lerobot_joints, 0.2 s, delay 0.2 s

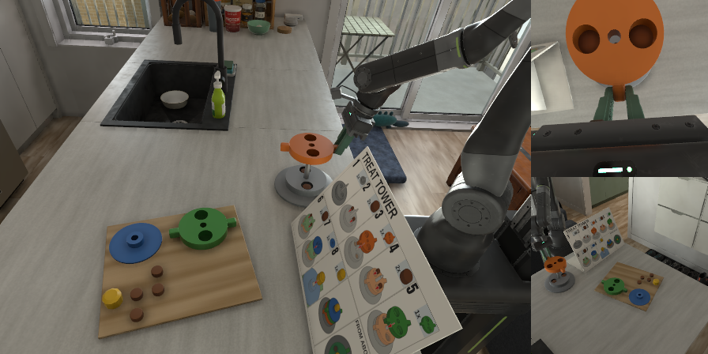R joints 39 13 112 16 43 -50, 323 -242 154, 31 0 -95, 0 -100 0, 17. Torso joints 527. Base. Camera 559 536 697, -3 -76 -65, -100 0 5
{"j1.pos": 39.3, "j2.pos": 12.7, "j3.pos": 111.9, "j4.pos": 16.5, "j5.pos": 42.7, "j6.pos": -50.0, "grip.pos": 16, "t1.pos": 526.9, "forward.pos": 0.0, "left.pos": 0.0, "turn_left.pos": 0.0}

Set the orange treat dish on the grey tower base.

{"j1.pos": 39.6, "j2.pos": 16.3, "j3.pos": 113.9, "j4.pos": 18.9, "j5.pos": 37.2, "j6.pos": -53.2, "grip.pos": 0, "t1.pos": 526.9, "forward.pos": 0.0, "left.pos": 0.0, "turn_left.pos": 0.0}
